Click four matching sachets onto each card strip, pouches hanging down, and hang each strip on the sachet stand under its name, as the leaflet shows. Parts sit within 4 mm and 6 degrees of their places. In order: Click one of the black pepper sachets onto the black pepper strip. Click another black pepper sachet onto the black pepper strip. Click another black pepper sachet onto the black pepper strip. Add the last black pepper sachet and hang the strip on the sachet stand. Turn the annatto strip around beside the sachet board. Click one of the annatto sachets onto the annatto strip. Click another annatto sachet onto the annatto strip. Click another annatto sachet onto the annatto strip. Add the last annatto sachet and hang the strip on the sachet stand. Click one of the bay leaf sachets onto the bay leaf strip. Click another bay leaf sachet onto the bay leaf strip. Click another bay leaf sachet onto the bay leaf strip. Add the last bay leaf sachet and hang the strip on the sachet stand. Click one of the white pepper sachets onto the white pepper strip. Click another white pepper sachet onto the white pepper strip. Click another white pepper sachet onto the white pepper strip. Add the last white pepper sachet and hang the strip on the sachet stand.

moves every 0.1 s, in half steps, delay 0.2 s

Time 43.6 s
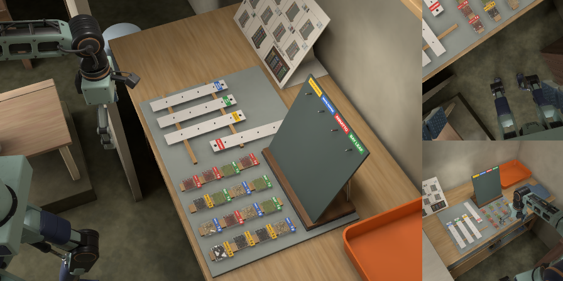C553 R428739439500600500507500400138e346656410

hold
B504501500
B514504500
B528508500
B541512500
B551515500
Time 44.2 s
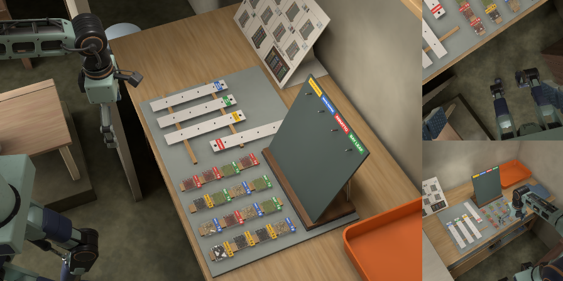C553 R431739440500600500507500400138e349656411

B556516500
B557516500
B553515500
B546513500
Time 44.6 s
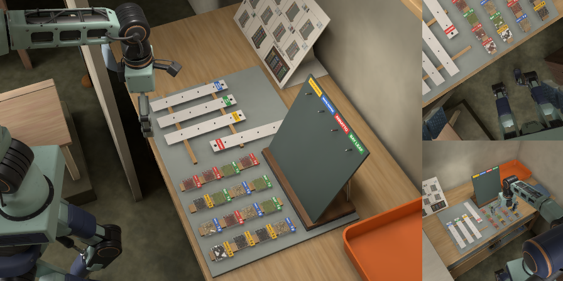C553 R454739448500600500507500400138e369656418

B535510500
B522507500
B509503500
hold
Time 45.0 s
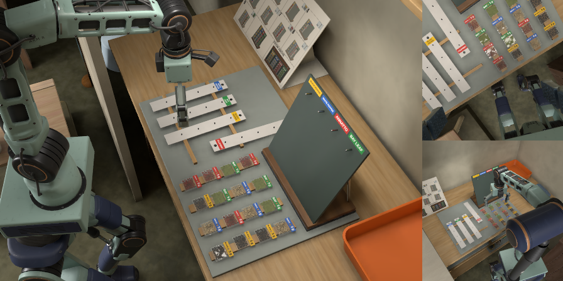C553 R472739455499600500507500400138e389656425

hold
hold
hold
hold
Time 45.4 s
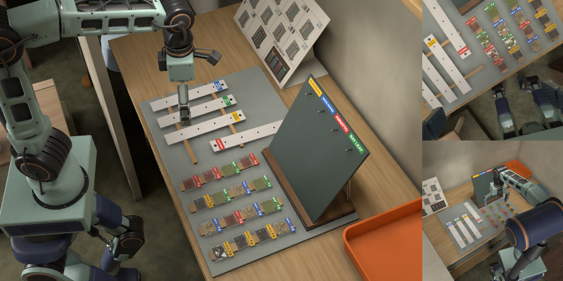C553 R473739455500600500507500400138e391656426

hold
R508506483500498500460
R516516462500494500460
R524540444500492500460
R530564433500492500460
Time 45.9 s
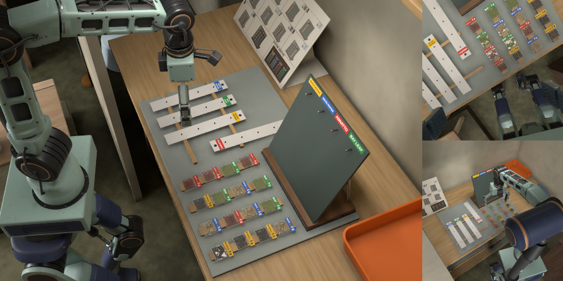C553 R473739454500600500508500400137e391656426

R532578427500490500460
R532580427499490498460
R530580428499490498471
R530580428499490498500
